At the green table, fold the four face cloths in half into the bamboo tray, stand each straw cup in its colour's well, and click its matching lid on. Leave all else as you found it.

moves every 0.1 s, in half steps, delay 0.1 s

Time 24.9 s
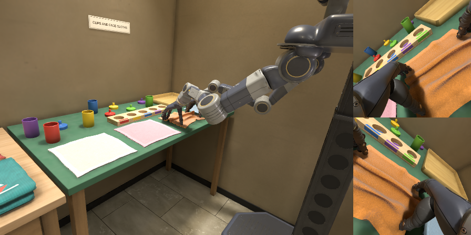C519 R538595563496600498423498564096t516492624i521605625m504606625r488606622l472604602e632562521 L505595524502600504576502436096t515512623i521394624m504394625r487393621l472396602e541546427

Lt501500500
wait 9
Rm500498500
hold
Lt500499500
hold
hold
Lt500499500
Lt500498500
hold
Rm500498501 Lt500498500
hold
Lt500498500
hold
hold
Lt500499501
hold
hold
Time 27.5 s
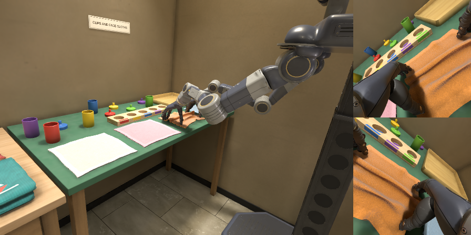C519 R538595563496600498423498564096t516492624i521605625m504606625r488606622l472604602e632562521 L505595524502600504576502436096t515508623i521394624m504394625r487393621l472396602e541546427

hold
Rt500500499
Rm499498500
hold
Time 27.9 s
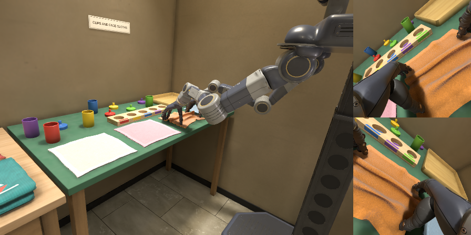C519 R538595563496600498423498564096t516492623i521605625m504606625r488606622l472604602e632562521 L505595524502600504576501436096t515508624i521394624m504394625r487393621l472396602e541546427

Rt500501500
Lt501500499
Rt500501501
hold
Lt500500501
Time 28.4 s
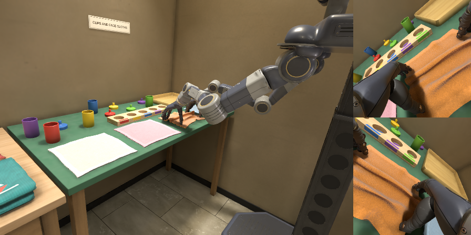C519 R538596563496600498423498564096t515492623i521605625m504606625r488606622l472604602e632562521 L505595524502600504576501436096t516508623i521394624m504394625r487393621l472396602e541546427

Rm500498501 Lt500500501
Lt499502500
Lt499503499
hold
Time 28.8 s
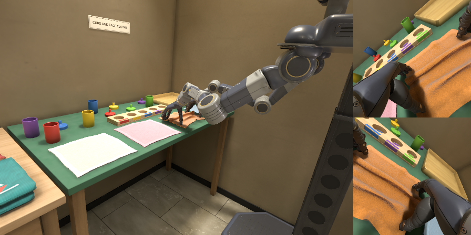C519 R538595563496600498423498564096t515492623i521605625m504606625r488606622l472604602e632562521 L505595524502600504576502436096t516508624i521394624m504394625r487393621l472396602e541546427

Rt501500500
hold
Rm500498500 Lt500499500
Lt500498500
Lt500500501
Lt500501500
hold
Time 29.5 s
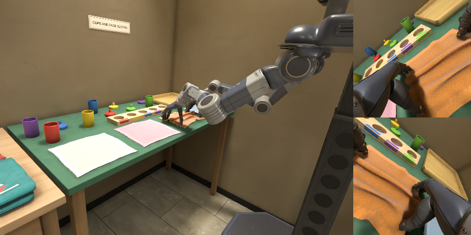C519 R538596563496600498423498564096t516492623i521605625m504606625r488606622l472604602e632562521 L505595524502600504576502436096t515510624i521394624m504394625r487393621l472396602e541546427

Lt500502499
Lt500501499
hold
hold
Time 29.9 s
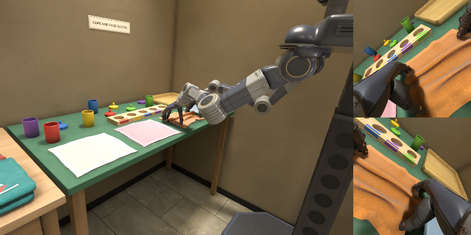C519 R538596563496600498423499564096t516492623i521605625m504606625r488606622l472604602e632562521 L505595524502600504576502436096t515511623i521394624m504394625r487393621l472396602e541546427

Lt500501501m501500500
hold
hold
hold
hold
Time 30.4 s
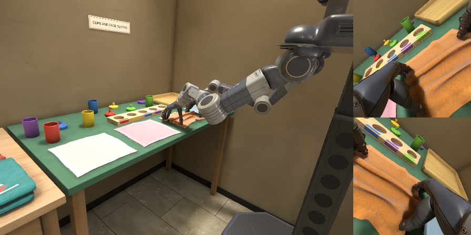C519 R538596563496600498423499564096t516492623i521605625m504606625r488606622l472604602e632562521 L505595524502600504577501436096t515512623i521394624m504394625r487393621l472396602e541546427

hold
Lm500500501
Lt500501499
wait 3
Lt500500501m500500499
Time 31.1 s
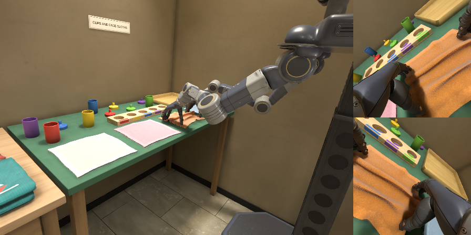C519 R538596563496600498423499564096t516492623i521605625m504606625r488606622l472604602e632562521 L505595524502600504576502436096t515512622i521394624m504394626r487393621l472396602e541546427

hold
Rm500498501
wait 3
Rt500500499
hold
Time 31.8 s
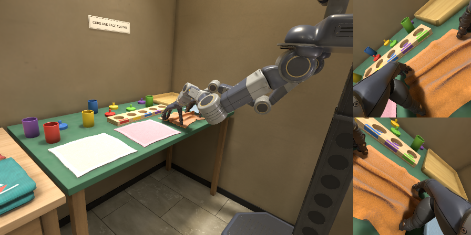C519 R538595563496600498423498564096t516492623i521605625m504606626r488606622l472604602e632562521 L505596524502600504576501436096t515512623i521394624m504393625r487393621l472396602e541546427

Lm500501501
hold
Rm499498500
hold
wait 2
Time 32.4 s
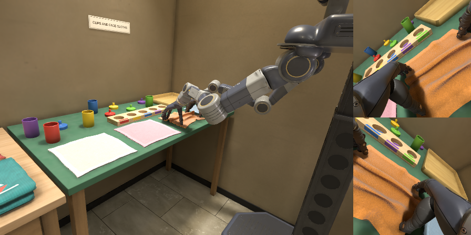C519 R538596563496600498423498564096t516492622i521605625m504606625r488606622l472604602e632562521 L505596524502600504576501436096t515512623i521394624m504393624r487393621l472396602e541546427

hold
hold
hold
hold
hold
hold
Rm500498501
Lm500500499
hold
Rm500498500
hold
Lm500500501
hold
hold
hold
Lm500501500
hold
hold
hold
hold
Rm500498501
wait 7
Rm500498500
Lm501500501
hold
hold
hold
R501494499 L503496500
R501490499 L503490500
Rt500498501 Lm500500499
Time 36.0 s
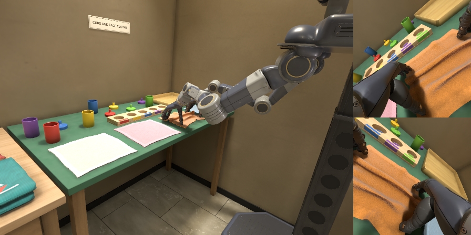C519 R538595563496600498423499564096t516492622i521605625m504606625r488606622l472604602e632562521 L505595524502600504577502436096t515512623i521394624m504393626r487393621l472396602e541546427

Rt499496501m500500501
Rm500501500
hold
Rm500501499
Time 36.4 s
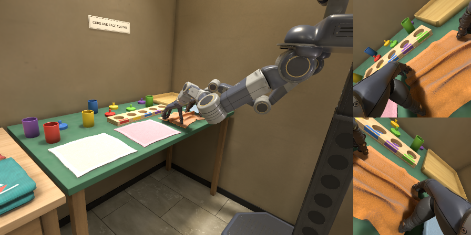C519 R538595563496600498423499564096t515488623i521605625m504606626r488606622l472604602e632562521 L505594524502600504576501436096t515512623i521394624m504394625r487393621l472396602e540546427

hold
hold
R501498501t500507501i500495501m500494500r500495500l500497502 L500498500t500490501i500509501m500506500r500506500l500503502e494490505
R499498501 L499498501
R497498503t500507501m500494500r500495500 L497498503t500492501i500507501m500506501r500506500
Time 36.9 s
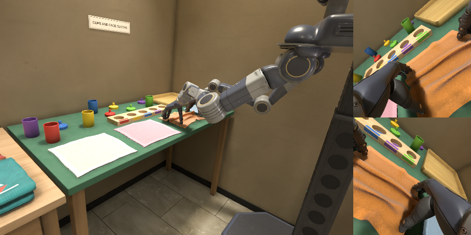C519 R538594563496600498423499564096t514491623i521600626m504603625r488603622l472603603e632561521 L505594525502600504576501435093t515507624i521400625m504397625r487397621l472397603e540545427

R497498503m500494500r500495500l500497502 L498500504t500494500i500506500m500506500r500506500l501503502
R497498503m500494500r500495500l500496502 L497498503t500494500r500506500l501504502
R497498503i500504498m500494500r500495500 L497498503t500495500i500504500m500505500r500506500
R496498504i500508497m500495500r500495500 L496498504t499494500i500505500m499505500r500506500l500502501
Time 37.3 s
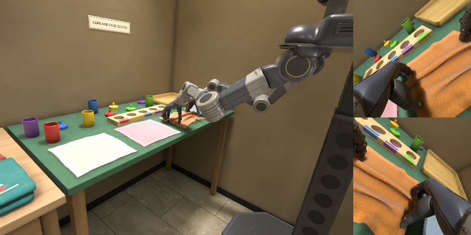C519 R536594564496600498423499564083t515497625i521595627m504594625r488596622l472598606e631560522 L504594526502600504576501435076t515497624i521408625m505404625r487406621l472402606e540544428

R496498504t500501499m500495500r500495500l500498501 L496498504t500494500i500505500m499505500r500506500l500504502
R496500504t500504500m500495500r500495500 L497498505t500495500i500505500m500505500r500506500
R496500504t500505500m500495500r500495500 L497498505t500495500i500505500m500505500r500506500l500504502
R496498504t500505500m500495500r500495500l501497501 L496498504t500496500i500505500m500505500r500505500l500504502
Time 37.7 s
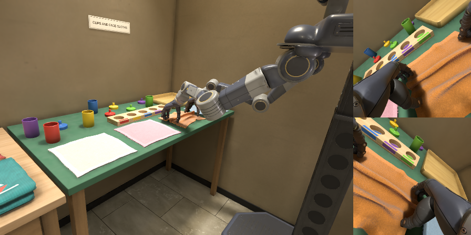C519 R535595565496600497423499564079t515500625i521599626m504588625r488590622l472596606e629559522 L503594527502600504576501435063t515491624i521414625m504411625r487413621l472406608e539543430

R497498503t500504500m500495501r500495500 L496498504t500496500i500505500m500505500r500505500l500504501
R497498503t500504500m500495500r499495500 L496498504t500496500i500505500m500505500r500505500l500505501
R497498503t500504500m500495500r499495500l500493502 L497500503t500496500i500505500m500505500r500505500l500504500
R499498501t500504500m500495500r500495500l500490502 L499500501t500496500i500505500m500505500r500505500l499501499
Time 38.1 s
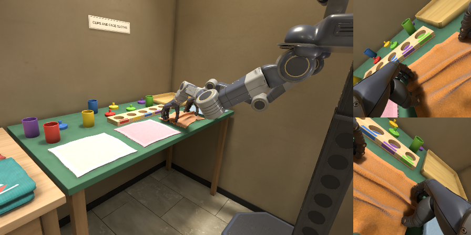C519 R534594566496600498423499564072t515504624i521599626m504582625r487584622l473593607e628558523 L501594528502600504576501436053t515487624i521420625m504417625r487419621l473414610e539543431

R499500501t500504500m500495500r500495500l500491501 L500498503t500497500i500505500m500505500r500505500l499499499
Rt500504500m500495500r500495500l500494500 Lt500497500i500505500m500505500r500505500l499497498
Rt500504500m500495500r500495500l500495500 L501500499t500496500i500505500m500505500r500505500l499497498
Rt500504500m500495500r500495500l500495500 Lt500496500i500505500m500505500r500505500l499496498
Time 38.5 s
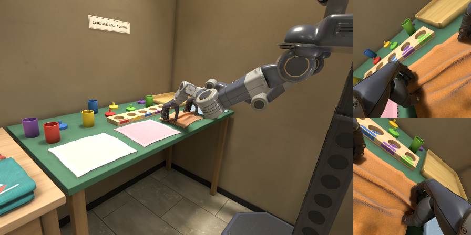C519 R533595566496600497423499564064t515509624i521599626m504576625r487578622l473582609e628558523 L501594528502600504576501435043t515483624i521426625m504423625r487425621l473418611e539542432

Rt500504500m500495500r500495500l500495500 Lt500496500i500505500m500505500r500505500l499492498
Rt500504500m500495500r500495500l500495500 Lt500496500i500505500m500505500r500505500
Rt500504500m500495500r500495500l500495500 Lt500496500i500505500m500505500r500505500
Rt500504500m500495500r500495500l500495500 Lt500496500i500505500m500505500r500505500
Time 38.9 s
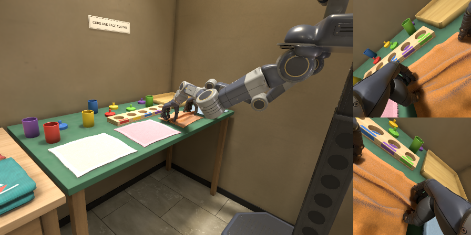C519 R533595566496600498423499564056t515513624i521599626m504569625r487571622l473575609e628558523 L501594528502600504576501436031t515478624i521434625m504430625r487432621l472410609e539542432

R501498499t500504500m500495500r500495500l500495500 Lt500496500i500505500m500505500r500505500
Rt500505500m500495500r500495500l500495500 Lt500496500i500505500m500505500r500505500
Rt500505500m500495500r500495500l500495500 Lt500496500i500505500m500505500r500505500
Rt500505500m500495500r500495500l500495500 Lt500496500i500506500m500505500r500505500
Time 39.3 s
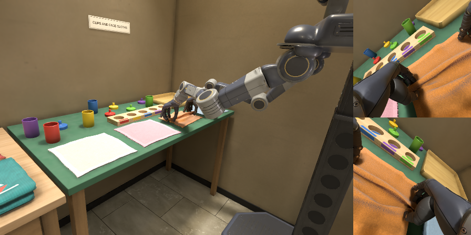C519 R533595566496600498423499564048t515518625i521599626m504563626r487564622l472568609e628558523 L501594528502600504576501436021t515474624i521440626m504436625r487438621l472410609e539542432

Rt500505500m500495500r500495500l500495500 Lt500496500m500505500r500505500
Rt500505500m500495500r500495500l500495500 Lt500495500m500505500
Rt500505500r500496500l500495500 Lm500504500
Rt500505500l500496500 Lt500495500
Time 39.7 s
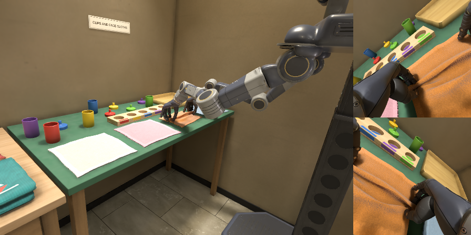C519 R533595566496600498423499564040t515523625i521599626m504557626r487558622l472562609e628558523 L501594528502600504576501436012t516470625i521444626m504442626r487443621l472410609e539542432

Rt500506500 Lt499495500
Rt500506500 Lt499494500
Rt500506500 Lt500492498i500505499m500503499r500506500
Rt500506500 Lt502479492i499512496m500507497r500508500
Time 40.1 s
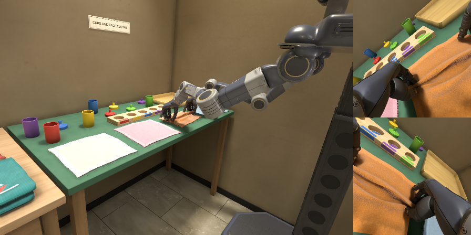C519 R533594566496600498423499564035t515528625i521599626m504557626r487557622l472559609e628558523 L501594528502600504576501436008t515466625i521444626m504443626r487445622l472410609e539542432

Rt500507500 Lt502476490i499515495m500509497l501500500
Rt500507499 Lt501483494i500511496m500506498
Rt501510497i500501500m500497499r500517500l500516500 Lt501488496i500509497m501504499
Rt502524491i500491502m500492497r500516500 Lt501491497i500507498r500501500
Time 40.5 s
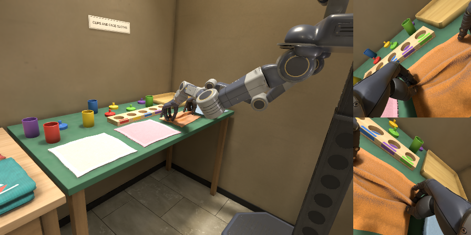C519 R533594566496600498423499564030t515534625i521599626m504557626r487561622l472563609e628558523 L501594528502600504576501436003t516464624i521446626m504445626r487451622l472410609e539542432

Rt504535483i500482503m500488495 Lt500493498i499506498m501503499
Rt504534481i500481502m500488494 Lt500495498i499505498m500503499r500501500
Rt503526484i500487500m501487493 Lt500496499i500504499
Rt501517489i500494500m502486493 Lt500497499m500502499
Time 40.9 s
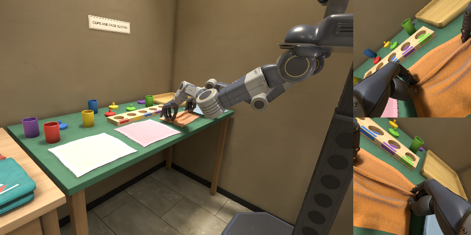C519 R533594566496600498423499564000t520559614i521580629m503556626r487573622l472575609e628558523 L501594528502600504576501435004t516465624i521446626m504445626r487452622l472410609e539542432

Rt499509494 Li500503499l500499500
R503498500 L503498497t499498500
R503490500t498510494l500499500 L503490497
R503478500r500499500 L501480499
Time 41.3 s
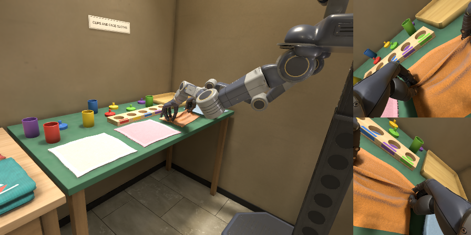C519 R533594566496600498423499564000t521559614i521580629m504556626r487573622l472575609e628558523 L501594528502600504576501436005t516466625i521446626m504446625r488452622l472410609e539542432

R503470500 L501470499
R503466500 L503464497500500500500r500501500
R501462499 L502462496
R504460499i499496500 L501460499
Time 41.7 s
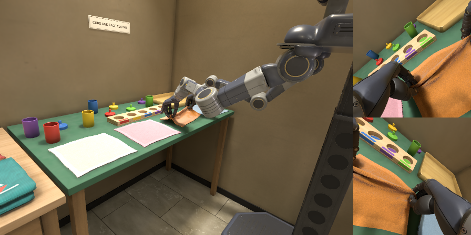C519 R533587566496600498423499564000t521560614i521580629m504556626r487572622l472574609e627557524 L501587528502600504576501436005t516466625i521446626m504446625r488453622l472410609e538540431

R503460500 L501462499
R503464500 L503464497
R501470499 L502468496m500501500e489482502
R501476499 L500476497
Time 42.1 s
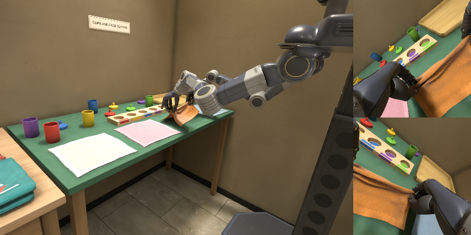C519 R533579566496600498423499564000t521560614i520580629m504556626r487572622l472574609e625555525 L501579528502600504576501436005t516466625i521446626m504446626r488453622l472410609e536537431

R503484500 L500486497
hold
hold
hold
L501498499
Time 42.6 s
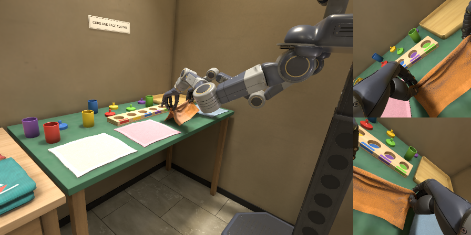C519 R533578566496600498423499564000t521560614i520580629m504556626r487572622l472574609e625554525 L501578528502600504576501436005t516466625i521446626m504446626r488453622l472410609e535537431

R503502497 L501502499
R503508497 L503508497
R506514497 L504514496
R506518497 L503518497
R506520497 L503520497
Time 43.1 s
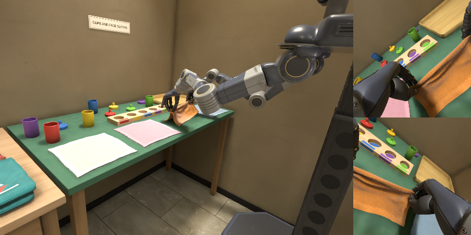C519 R534580566496600497423499564000t521560614i520580629m504556626r487572622l472574609e625555525 L502579528502600504577501436005t516466625i521446626m504446626r488453622l472410609e536538431

R507524496 L504524496
R509526495 L504526496
R506526495 L503526497
R506526495 L504526496
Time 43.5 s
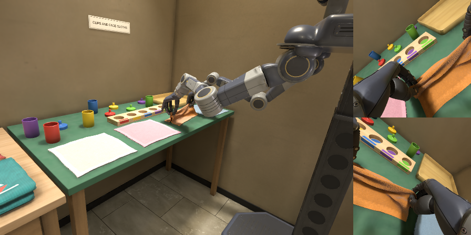C519 R535586565496600498423499564000t521560614i520580629m504556626r487572622l472574609e628558523 L502586527502600504576501436005t516466625i521446626m504446626r488453622l472410609e538541430

R506526495 L504526496
R507524496 L503522497
R507522496 L504522496
R507520496 L504520496
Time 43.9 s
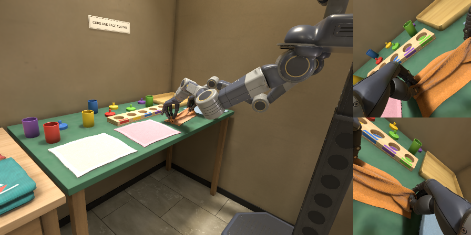C519 R536591564496600497423499564000t521560614i520580629m504556626r487572622l472574609e629560522 L502591527502600504576501436005t516466625i521446626m504446626r488453622l472410609e539542430

R506516497 L503516497
R504512499 L503514497
hold
R501504499
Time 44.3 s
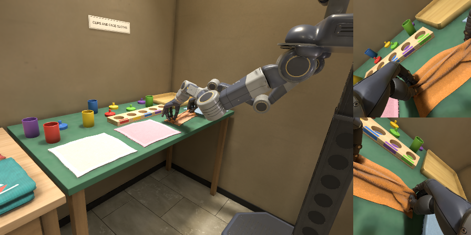C519 R537594564496600498423498564000t521560614i520580629m504556626r487572622l472574609e631561521 L503593527502600505576502435004t516465625i521446626m504446626r488453622l472410609e540544430

hold
hold
R499494501 L497502497
R496486504 L494494500
R493482507 L493488504e492484510
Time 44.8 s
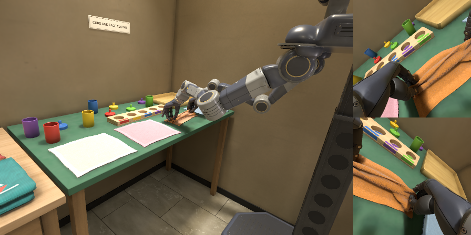C519 R536594564496600498423498564000t521560614i520580629m504556626r487572622l472574609e630560521 L503593527502600505576501435004t516465625i521446626m504446626r488453622l472410609e540544430

R491480508 L490484507
R488484511 L487486509
R487492512 L485492513
R482496516 L482496516
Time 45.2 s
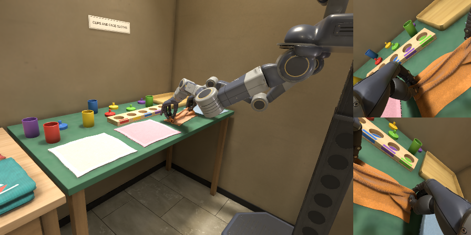C519 R533591566497600498423499564000t521560614i520580629m504556626r487572622l472574609e627557523 L500591529502600504576501436004t516466625i521446626m504446626r488453622l472410609e538540433

R482500519 L481500515
R482500519 L479500516
R483500518 L481500515
R485500516 L484498512
